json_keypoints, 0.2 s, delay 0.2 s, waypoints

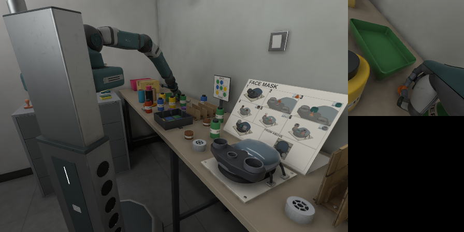R 780 -69 12, 4 12 -99, 96 -29 0, 1, tips 18 34 106, 19 56 108, 7 43 66. Base. Camera -492 -613 420, 85 38 -36, 40 -92 -3
{"arm": {"points": [775.7, -83.5, 131.0, 770.0, -66.1, 11.9, 789.8, -72.0, 11.9], "thumb": [17.9, 34.1, 106.3], "index": [18.9, 56.0, 107.8], "middle": [6.6, 43.5, 65.7]}, "base": [0.0, 0.0, 0.000]}

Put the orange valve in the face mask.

{"arm": {"points": [750.9, -101.1, 204.2, 745.0, -83.9, 85.2, 764.2, -89.5, 85.1], "thumb": [18.3, 38.7, 104.5], "index": [19.7, 51.0, 105.3], "middle": [6.6, 43.5, 63.3]}, "base": [0.1, 0.0, 0.000]}
